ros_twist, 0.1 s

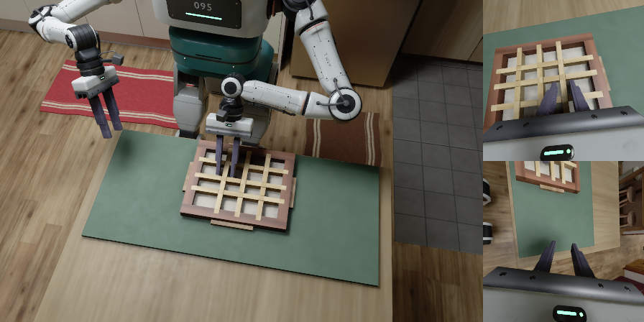R 426 -206 153, 46 27 -85, 89 -16 43, 40. L 420 119 39, 58 4 -82, 5 -100 -1, 32. Base. Camera 1028 302 1132, -51 -11 -85, -22 97 0

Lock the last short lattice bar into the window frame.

right_twist: {linear: {x: 0.000, y: 0.000, z: 0.000}, angular: {x: 0.00, y: 0.00, z: 0.00}}
right_gripper: {position: 0.040}
left_twist: {linear: {x: -0.002, y: 0.000, z: 0.037}, angular: {x: 0.00, y: 0.00, z: 0.00}}
left_gripper: {position: 0.032}
cmd_vel: {linear: {x: 0.000, y: 0.000}, angular: {z: 0.00}}
